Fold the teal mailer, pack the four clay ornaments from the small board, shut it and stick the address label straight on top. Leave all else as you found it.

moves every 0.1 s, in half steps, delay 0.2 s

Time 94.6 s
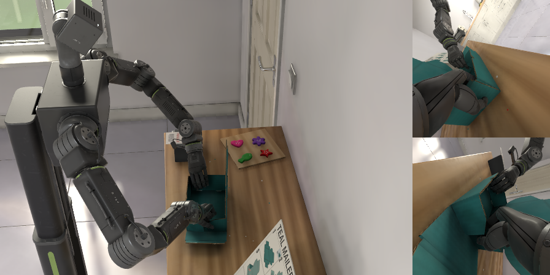C537 R500847581548588499503499600000t506534603i514542605m505538553r491536547l482535543e451777497 L491847635525596486502514599014t514465601i518439605m503439604r489439602l477428592e434779711

R500494500 L503504495518500499500
R502492499 L502506493527500499500
R502492499 L500506494529500500500
R500494500 L500506494529498500500
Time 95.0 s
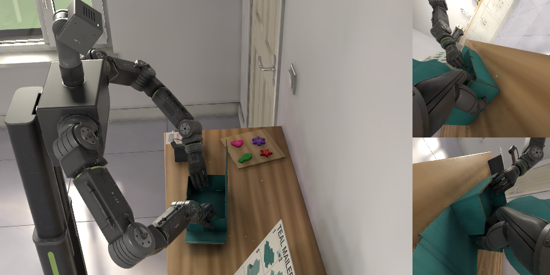C537 R501846581547588499503500600000t507534603i514542605m505538553r491536547l482535543e452777497 L491847635526596492503507600012t513465601i518441605m503441604r489441601l477428592e437778711

L498506494529498500500t503478490i499520493m501506498r501503500
L498506494529500498500
L498504494527500499500r500503500
L499504496520500498500t503478489i499517493m500504499r500503500
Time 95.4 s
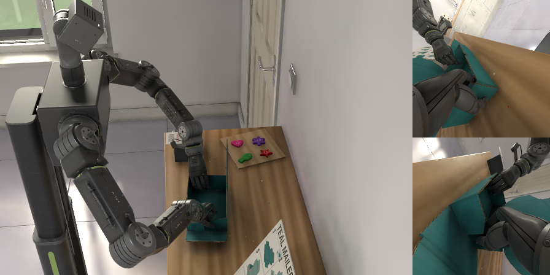C537 R501845580547588499503500600000t507534603i514542605m505538553r491536547l482535543e452776497 L491848635526596509502490599005t513463601i518446604m504445602r490444601l477428592e440779708

Li499518493
Rt508534480i508465474 Lt503477488r500503500
Lr500503499
Lt503476487m500504499r500503499
